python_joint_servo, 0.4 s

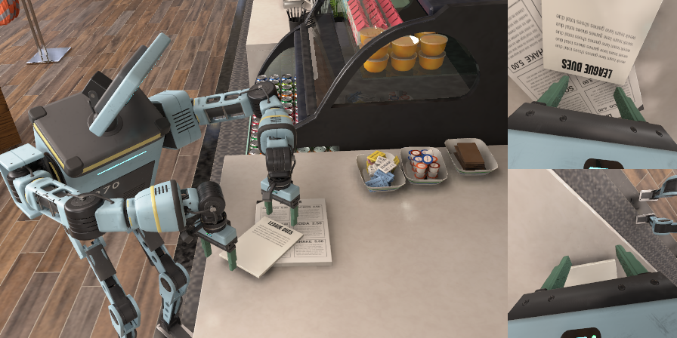R joints 127 0 -95 60 99 -89 142, 581 34 60, 1 0 -100, -99 -15 -1, 82. L joints -43 134 70 90 102 -82 -40, 562 289 47, 0 -1 -100, -99 -14 0, 84. Torso joints 367. Camera 1450 -526 1049, -64 52 -56, 67 74 -8
right.servo_j([2.223, -0.008, -1.659, 1.053, 1.720, -1.553, 2.479])
right.gripper.move(0.082)
left.servo_j([-0.759, 2.338, 1.226, 1.579, 1.778, -1.433, -0.706])
left.gripper.move(0.084)
torso.move(0.367)

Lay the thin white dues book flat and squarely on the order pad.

right.servo_j([2.331, 0.148, -1.624, 1.287, 1.801, -1.613, 2.564])
right.gripper.move(0.110)
left.servo_j([-0.791, 2.506, 1.246, 1.452, 1.805, -1.425, -0.667])
